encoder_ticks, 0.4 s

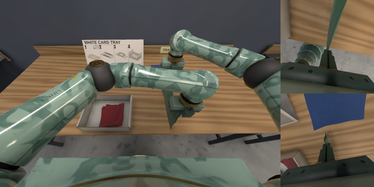R joints 87 30 -84 80 117 -109 85, 552 -167 166, 0 1 -100, -1 -100 -1, 2. L joints 86 -18 -90 85 117 -113 140, 308 -167 166, -1 0 -100, 0 -100 0, 2. Torso joints 344. Base. Head 0 54. Camera 137 0 570, 58 0 -81, 0 -100 0
3036,2387,1098,2960,3375,813,3018,2,3022,1848,1022,3020,3375,764,3640,2,344,0,0,2048,2049,2666

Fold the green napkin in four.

3021,2377,1097,2952,3355,827,3012,3,2994,1860,1020,3030,3351,759,3641,3,345,0,0,2048,2049,2666
